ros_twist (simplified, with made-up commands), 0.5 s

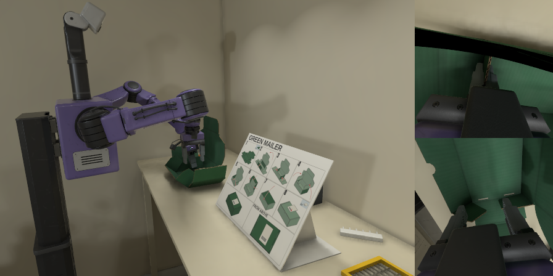R 477 2 117, 1 2 -100, 99 -13 1, 69. L 556 190 29, 19 -2 -98, -12 -99 0, 6. Base. Camera -21 -1144 476, 44 88 -21, 89 -45 -4

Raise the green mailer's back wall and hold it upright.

right_twist: {linear: {x: -0.049, y: -0.045, z: -0.004}, angular: {x: -0.01, y: -0.01, z: 0.00}}
right_gripper: {position: 0.057}
left_twist: {linear: {x: 0.000, y: 0.000, z: 0.000}, angular: {x: 0.00, y: 0.00, z: 0.00}}
left_gripper: {position: 0.005}
cmd_vel: {linear: {x: 0.000, y: 0.000}, angular: {z: 0.000}}
